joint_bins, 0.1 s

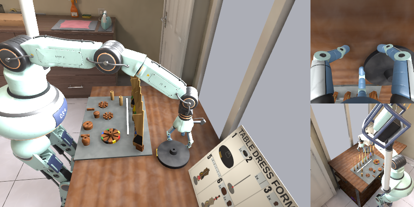R joints 8 74 40 1 60 106, 674 -100 16, 0 0 -100, -43 -90 0, 75, tips 0 -43 147, 41 25 147, -40 22 147. Torso joints 306. Base. Camera 498 -735 717, 5 79 -61, 100 -1 7

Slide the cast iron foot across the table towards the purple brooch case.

128 128 128 128 128 128 130 128 128 128 127 127 128 128 128 128 128 128 128 128
